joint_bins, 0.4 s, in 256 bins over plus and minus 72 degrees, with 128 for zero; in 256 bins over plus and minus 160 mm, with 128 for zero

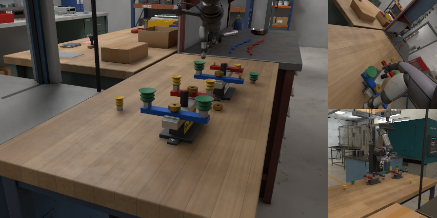R joints 160 12 -26 110 124 40 -78, 410 -437 1035, 1 0 -100, 2 -100 0, 81, tips 13 -11 103, 20 89 104, 5 90 105, -8 34 55. Torso joints 774. Base. Camera 288 456 1204, 25 -90 -37, -96 -27 2

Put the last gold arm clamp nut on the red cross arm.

123 121 131 129 144 141 146 255 128 128 128 128 128 128 128 128 128 128 128 128 128 128 128 128
